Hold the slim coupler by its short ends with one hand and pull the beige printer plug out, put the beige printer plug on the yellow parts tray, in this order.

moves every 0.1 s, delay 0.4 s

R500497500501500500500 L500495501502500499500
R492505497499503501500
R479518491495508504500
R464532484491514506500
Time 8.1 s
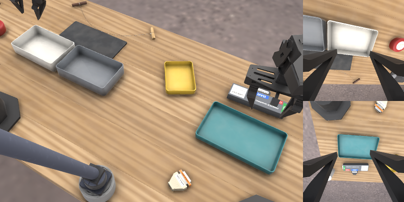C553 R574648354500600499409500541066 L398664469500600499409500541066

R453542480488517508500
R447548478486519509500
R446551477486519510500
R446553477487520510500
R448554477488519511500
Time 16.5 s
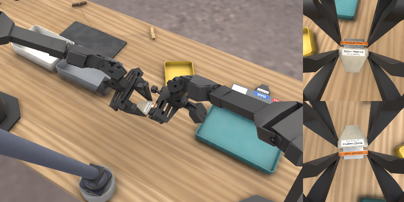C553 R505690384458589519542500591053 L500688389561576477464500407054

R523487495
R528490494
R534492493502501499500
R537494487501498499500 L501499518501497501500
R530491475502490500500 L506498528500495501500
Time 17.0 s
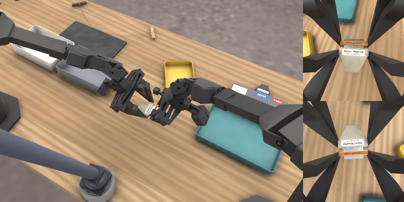C553 R506689381456587520542500591053 L501687386562575476464500407054

R526491463502480501500 L515497542500492500500
R524491452502472502500 L527494554500490499500
R520492446501467502500 L536492560500488499500
R516492443501465503500 L541492562500487499500
R513495441501463502500 L542492563500487499500
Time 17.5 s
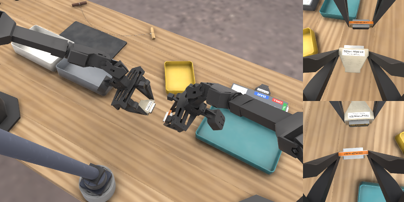C553 R517691376457589517536499593053 L501688391561576478466500406054

R511499440501462502500 L543493563501487498500
R510510442501464502500 L542496562501488498500
R509524447500467501500 L541501559501488498500
R508533458499473501500 L536507552501490498500
R505536471499482501500 L529513541501492498500
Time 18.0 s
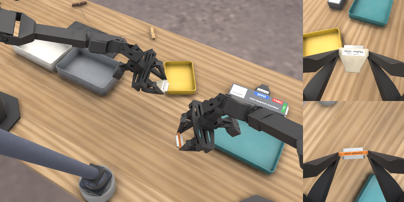C553 R524691357453588498495500600053 L513688411563577487480499402054

R503533484499490500500 L520514527
R501523492 L512512514
R500513496 L506506506
L504498503501499498500
hold
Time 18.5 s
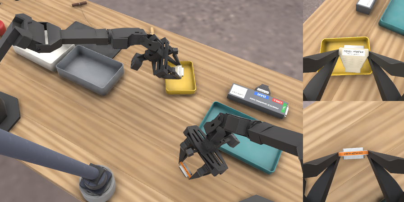C553 R528701338458588477452500588053 L528693432564577497496500400054

L503492502
hold
hold
hold
hold
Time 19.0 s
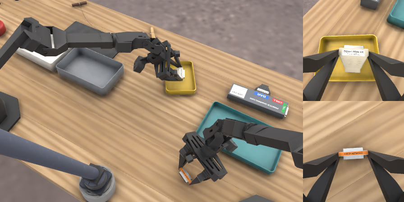C553 R528706336459588476450500587053 L529698434564577498497500400054

R500505499 L504499501
R500509499 L504508500
R501512499 L504516500
R501512500 L503519499
R501510500 L503515499
R501508500 L503508499
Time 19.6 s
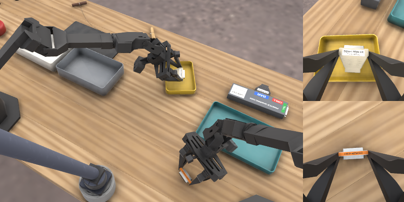C553 R528706336459588476450500587053 L529699434564577498498500400054

L503502499
hold
hold
hold
R500502500500500500513 L502496498500501499512
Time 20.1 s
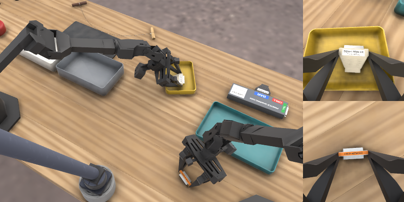C553 R528710336459588476450500586053 L530706435564577499498500400054

hold
L501495499
L501496499
hold
hold
R501494498 L503478500501500498500
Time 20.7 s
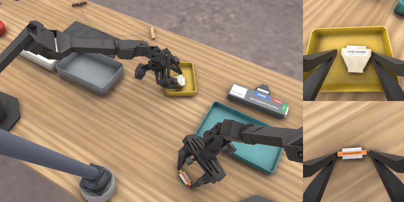C553 R528710337458588477451499587065 L530707434564576498498500400066

R500477500501498500500 L508446501502500494500
R501459503502499501500 L506422502503500493500
R502441509 L500407501503500493500
R508437512 L492402500
R514443514 L485409499502501493500
R515456513 L483427499
R511471510 L487446500
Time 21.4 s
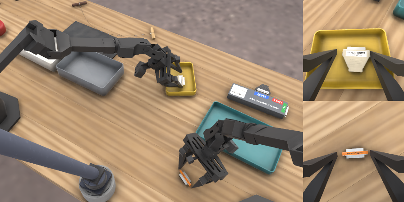C553 R529705336459588475451502587066 L530703435563577498498499400066

L493458500
hold
hold
hold
hold
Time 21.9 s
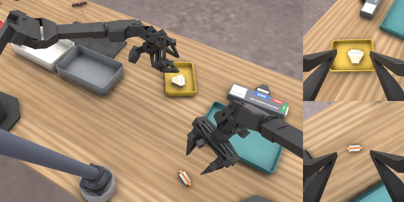C553 R534690339459588476450500587066 L525685434565576498497500400066

hold
hold
hold
hold
hold
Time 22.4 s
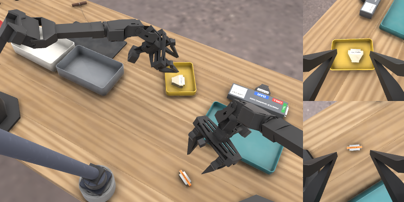C553 R534689339459588476450501587066 L525685434565576498497500400066

hold
hold
hold
hold
hold
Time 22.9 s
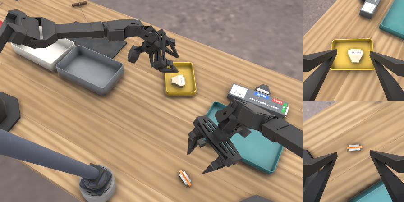C553 R534689339459588476450501587066 L525685434565576498497500400066

done
